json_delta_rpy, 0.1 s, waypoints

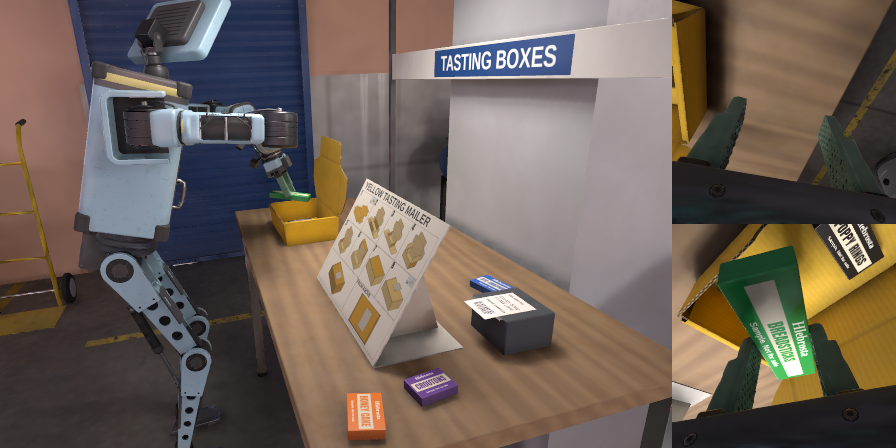R 431 -36 958, 34 -16 -93, 46 89 2, 41. L 410 246 972, 18 0 -98, -1 100 0, 60. Base. Camera 147 -1505 1326, 28 91 -31, 95 -30 -4

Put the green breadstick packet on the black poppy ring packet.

{"right": {"position": {"x": 44.4, "y": 78.7, "z": -35.2}, "rotation": {"roll": -3.1, "pitch": -4.8, "yaw": 26.1}, "grip": 0.30}, "left": {"position": {"x": -0.1, "y": 0.2, "z": -0.6}, "rotation": {"roll": -0.1, "pitch": 0.0, "yaw": 0.0}}, "base": {"forward": -0.3, "left": -0.1, "turn_left": 0.0}}
